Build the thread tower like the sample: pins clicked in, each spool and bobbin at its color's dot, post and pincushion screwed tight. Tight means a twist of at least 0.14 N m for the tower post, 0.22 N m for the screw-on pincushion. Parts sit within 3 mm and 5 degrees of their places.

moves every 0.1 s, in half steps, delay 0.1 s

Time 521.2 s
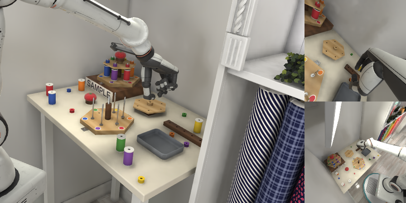C524 R523617510514598488568499574008t525546654i525588656m509562605r486557594l470555585e416522429

R596500451490492486500
R598500452488492486500
R598500452488494486500
R593500454489494488500
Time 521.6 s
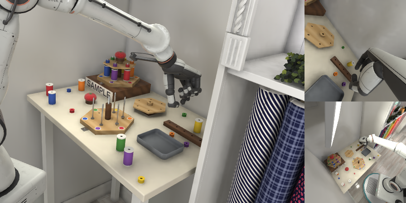C524 R545618499523595481563500578008t525546654i525588656m509562605r486557594l470555585e426524432

R586500454492496491500
R576500459
R565500467499500496500
R552502475
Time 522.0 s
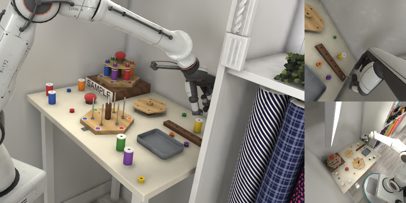C524 R566618488529593477561501580008t525546654i525588656m509562605r486557594l470555585e440530434

R533508483
R516512488
R506508496
hold
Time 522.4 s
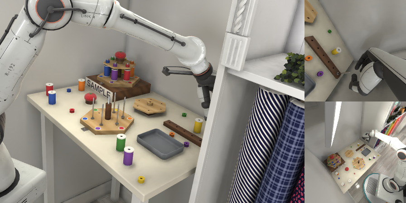C524 R573620485529593477561500580008t525546654i525588656m509562605r486557594l470555585e444532434

hold
R496498499
hold
R496498499
R494498500
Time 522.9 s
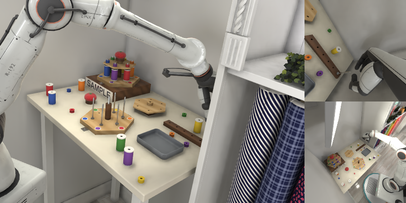C524 R573621485530593477561500580008t525546654i525588656m509562605r486557594l470555585e444532434

hold
hold
hold
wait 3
R500514500t500505500i501496500
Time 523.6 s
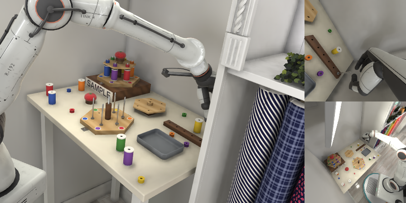C524 R573621485530593477561500580008t525546654i525588656m509562605r486557594l470555585e443532434

R499530502
R499540502i501495500
R499538502t500502500i500496500
R498530499t500502500i500496500
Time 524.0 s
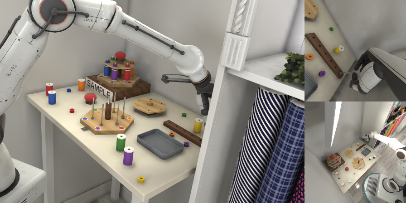C524 R573629486530593477561500579001t525550654i526583656m509562605r486557594l470555585e446533435

R498518499t500503500i500495500
R496506499t499503500i500495500
Rt500504500i501495500
Ri501495500
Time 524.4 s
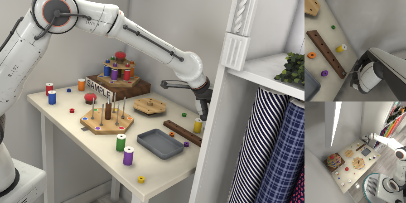C524 R573631486530593477561500580000t524554655i526578657m509562605r486557594l470555585e446534435

R498498499t500500499i500499499
Rt500502498i500497497m500500497r500501497l500501498
Rt501505497i501495496m500499495r500500496l501500496
Rt501506497m500500495r500500496l501501496
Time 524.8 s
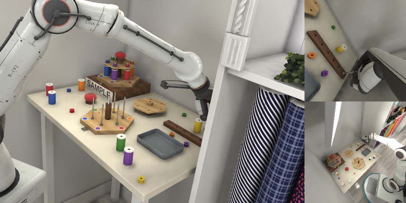C524 R573631486530593477561500580000t524554654i526577656m509562602r486557591l470556583e446534435

Ri501495498m500500495r500500496l501501496
R498494499m500500496r500500496l501501496
R496480499m500500496r500501496
R489466503t501506498m500500496r500501496l500501497
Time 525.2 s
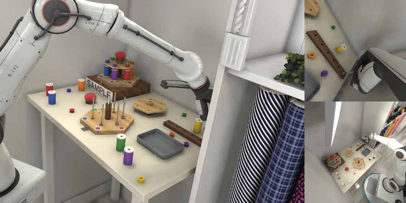C524 R573630486530593477561500580000t524554654i527576656m509562596r486557586l470557578e446533435

R464460514m500500496r500501496l500501497
R436464523501502498500m500500496r500501496l500501497
R414464531503504499500
R405466534503504499500i501494497m500501497r499502498l500501498
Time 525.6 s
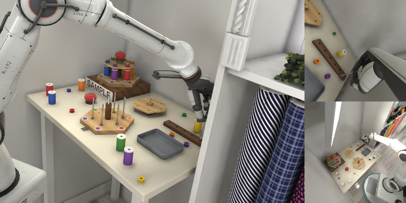C524 R564623489531592478561499579000t525555654i527577656m509562592r486558582l469558574e439530434

R402468536500504500500
R402470538500504500500m500502498r499502498
R402468538502504501500
R402470536502504501500
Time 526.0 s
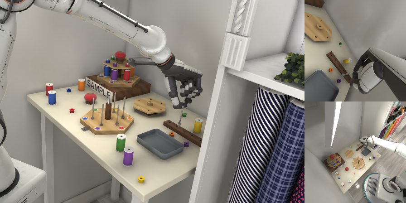C524 R543616497532592478564496577000t525555654i527577656m509564589r485560580l469559573e423523431

R402470536502504501500
R404470536502506501500
R404470536
R404470538499504502500
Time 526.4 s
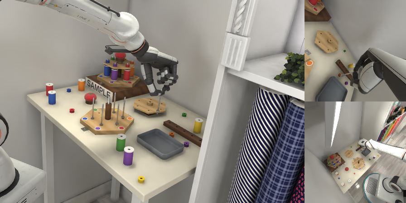C524 R522609505533592479566494574000t525555654i527577656m509564589r485560580l469559573e410521425

R404470536501504503500
R404470536502504501500
R402472538502504501500
R405470539501504503500
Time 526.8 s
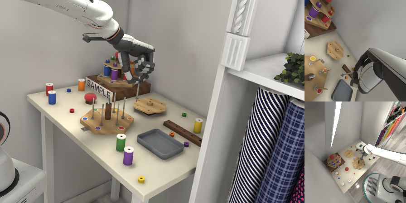C524 R501603513533592479568492573000t525555654i527577656m509564589r485560580l469559573e402520417

R406472537499504502500
R404476536500504500500
R404494536502504501500
R409518536501504503500
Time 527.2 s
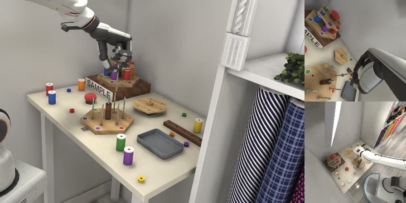C524 R477598522534592480571489570000t525555654i527577656m509564589r485560580l469559573e400520412

R428552527501504503500
R452578518499504502500
R476584509499504502500
R491576503
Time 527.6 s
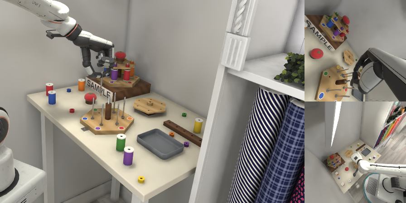C524 R466610526534592479573489568000t525555654i527577656m509564589r485560580l469559573e402520416

R498566499
R501552498
R501534498
R499524497
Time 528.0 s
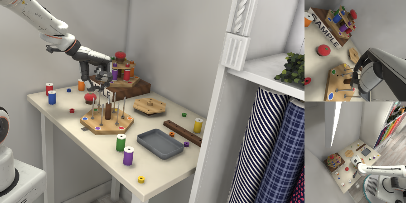C524 R465624527533592479573490567000t525555654i527577656m509564589r485560580l469559573e403520423

R500510500
R501502498
hold
R501498498
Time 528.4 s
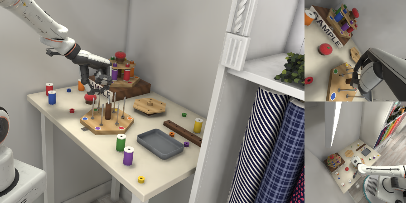C524 R465625527533592479573489568000t525555654i527577656m509564589r485560580l469559573e403520423

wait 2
R503500499
hold
R503498499
hold
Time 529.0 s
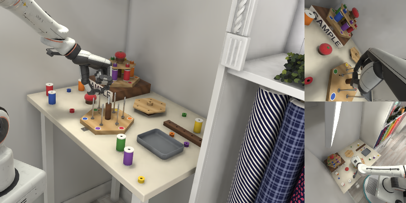C524 R466625527533592479573489568000t525555654i527577656m509564589r485560580l469559573e403520423

hold
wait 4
R503502499504500499500
R502506501508500501500
R501506498
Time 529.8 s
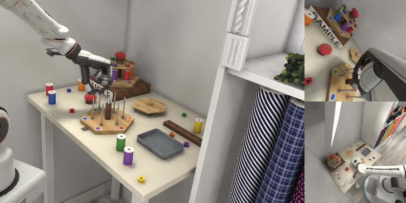C524 R466625527533592480573488567000t525555654i527577656m509564589r485560580l469559573e403520423

R501506498
R500506500
R500508500
R501508498
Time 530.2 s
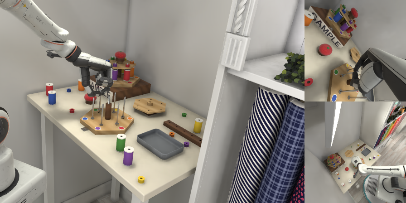C524 R466627527533593482573487567000t525555654i527577656m509564589r485560580l469559573e403520423

R501510498
hold
hold
hold
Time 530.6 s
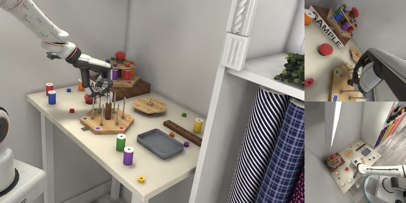C524 R466628527533593482573487567000t524555653i527577656m509564589r485560580l469559573e404520424

R501504496510498509500
R501504496519496519500
R502504494522496522500
R502504494524496523500
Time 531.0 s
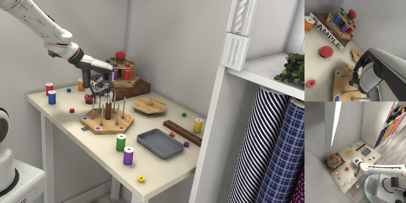C524 R466629528523597493573488567000t524555653i527577656m509564589r485560580l469559573e402520419

R502504494524496523500
R501504496523498520500
R503504499515500511500
R501502498507500504500
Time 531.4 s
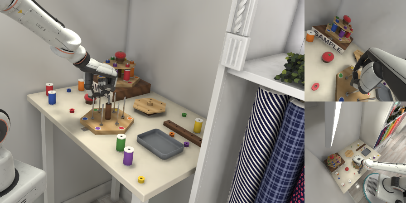C524 R465629528510599508573487567000t524555653i527577656m509564589r485560580l469559573e400520413

hold
hold
R503504499t503507498i501492496m500500501r500501500
R501508498t504515493i503485491m500499503r500500502l501500501
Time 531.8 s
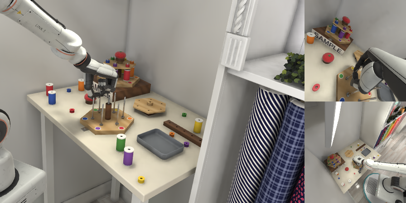C524 R465629528509599509573487567000t524555654i526577656m509564589r485561580l469559573e400520413

R501512498t505523488i505478486m500499502r500500501
R499516497
R499520497t505523488i505478486m500501499r500501499l500500499
R499520497
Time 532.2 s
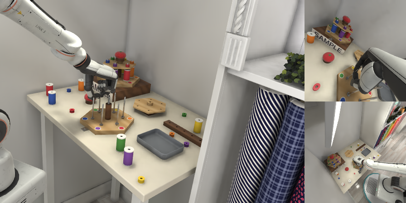C524 R465630528509599509573487567000t524555653i526576656m509563590r486561581l469559573e400520414

R501524496m500501499r500501499
R501528496
hold
R501516496
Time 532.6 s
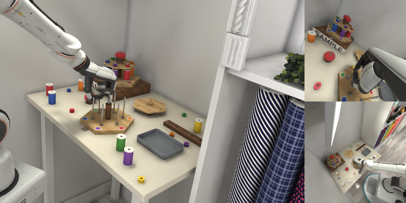C524 R465633528509599509573487567000t523555653i527576655m509564590r486561580l469559572e401520415

hold
hold
R504508499
R506506502
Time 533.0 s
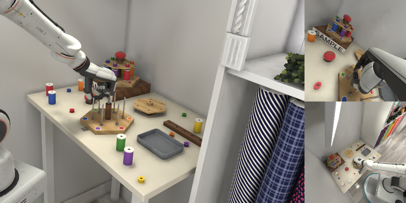C524 R465633528509599509573487567000t524555653i527576655m509564590r486561580l469559572e401520415

hold
Rt505523487m500500499r500500499
R503506499
hold
Rt504522488i504480488
R503500499t503518491i503484491
R503496499t503515493i503486493
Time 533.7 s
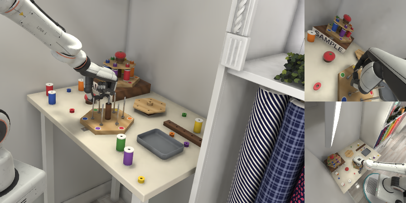C524 R465632528509599509573487567000t523555653i527576655m509564589r486561579l469559572e401520415

R503496499t503513494i502488494
R503496499t503512494i502489495
Ri502490495
Rt502511494i500491495
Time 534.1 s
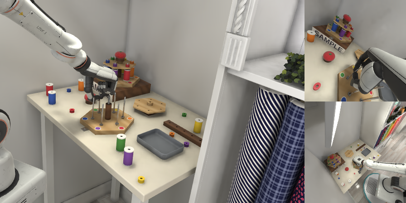C524 R465632528509599509573488567000t524555654i528575656m509564589r486561579l469559572e401520415

Rt502510495
R505498497i501492495
R508500496
Rt502510495i501492496
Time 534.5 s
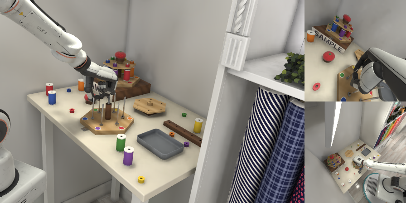C524 R466632528509599509573487567000t524555654i527576656m509564589r486561579l469559572e401520415

hold
hold
Rt501505498i501496498
R500502500t501500500i500499500
Rt500499500i500501500
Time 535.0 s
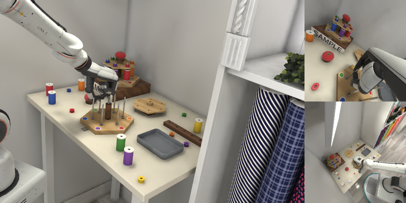C524 R466632528509599509573487567000t524554654i526576656m509564589r486561579l469559572e401520415

R501502498t500498500i500502500
Rt500498500i500502500
Rt500497500i499503500
Rt501492500i499510500m500498506r500497504l501498504
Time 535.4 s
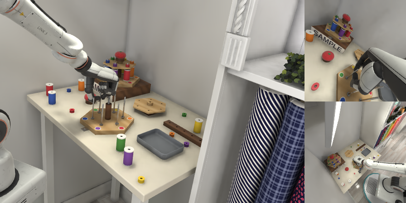C524 R466632528509599509573487567000t524551654i526579656m509564589r486561579l469559572e401520415

R500498500t501494500i499509500m500497510r500496505
R500486500m500497511r500500507l501498508
R500472500m499500509r500499505l501499506
R501456498m499501506l500500504
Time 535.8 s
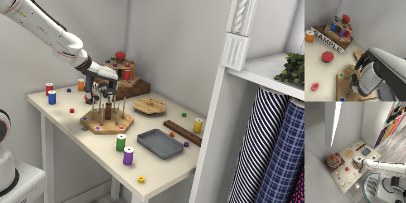C524 R466631528509599509573487567008t525545654i525588657m509561600r486559586l469556579e400520414

R500444500r500500503l500500502
R500442500m500501502r500500503l500500503
R501450498r500500503
R503456499r500500503l501500502
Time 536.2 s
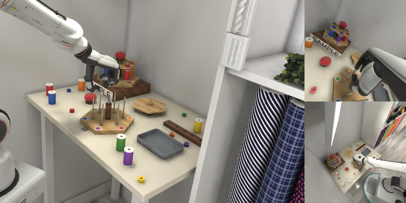C524 R466618528509599509573487567009t525545654i525588657m509562605r486558591l469556584e397521408

R502464501m500500501r500500503l501499501
R500478500
hold
hold
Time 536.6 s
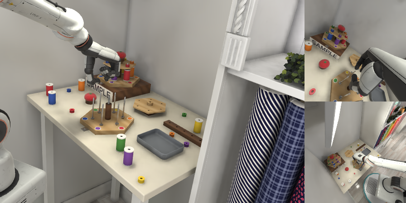C524 R466613528509599509573487567009t525545654i525588657m509562605r486558594l470555585e397521407

hold
Rt502501501i499502502m500500501
Rt528515503i498516510m499501517r500499505
Rt556538494i500566509m497530558r498506539l500498513
Rt561560476i504595489m496601567r492558574l491522552
Rt535571458i510579476m498643520r490632546l477579558
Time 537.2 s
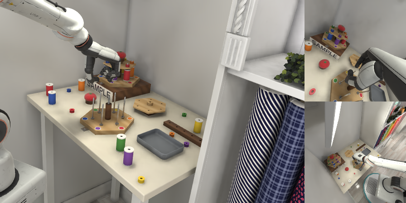C524 R466613528509599509573487567015t571571655i523637670m507577653r485558624l470553595e397521407

Rt498564457i513544474m501610481r491634498l472610521
Rt489538471i509516487r497573475l479586483
Rt490514489i504504496r500516488l495537478
Rt500493506i494477520m499480514r501492505l500510491
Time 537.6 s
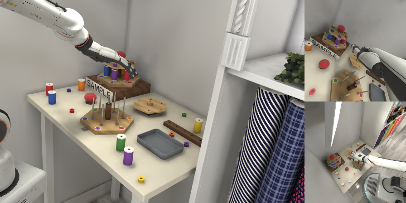C524 R466613528509599509573487567040t586644606i537701641m506710653r475698647l441666629e397521407

Rt493474518i487433539m499416525r502454522l503483512
Rt479455518i489392534m501367486r507387505l514424519
Rt461443505i496399512m503388437r509376448l524392481
Rt459449492i501437496m503447434r507423426l521418445
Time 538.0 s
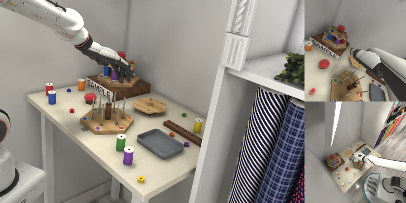C524 R466613528509599509573488567000t574618625i524631681m506614673r479634670l447637645e397521407

Rt471466489i501478495r503480453l516470446
Rt485483493i500496499m501499490r501498489l504497475
Rt491497495i500497499r500500494l501500493
R505496497t498499498l500500498
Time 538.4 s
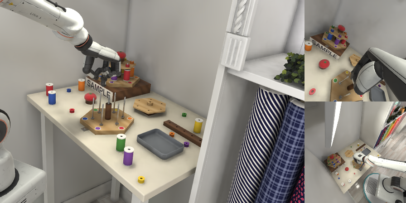C524 R466613528509599509573487567000t532563616i525569677m509562606r486556600l468555586e397521407

R518488495497500501500t499499498l500500499
R535484488495500503500
R552486481494500506500
R564488477493500508500
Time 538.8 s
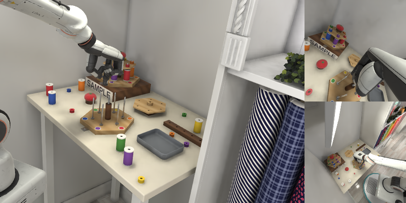C524 R471611526507600507573490567000t530562614i525567676m509562605r486557594l468555585e397521409

R566492477491500508500
R561496480492500506500
R550500482494500504500
R538502487497500503500
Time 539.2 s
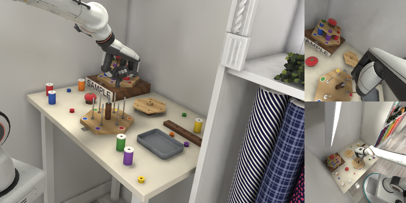C524 R485610521501600501573499568000t530562614i525567676m509562605r486557594l468555585e400520416

R522506490
R510508495
hold
R501500498
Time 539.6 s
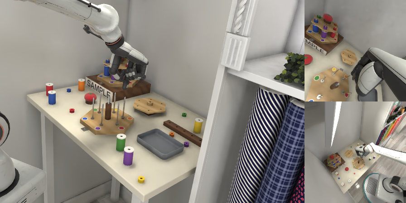C524 R489611520499600500573500568000t530562614i525567676m509562605r486557594l468555585e402520418

hold
hold
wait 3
R503514499
R505528497
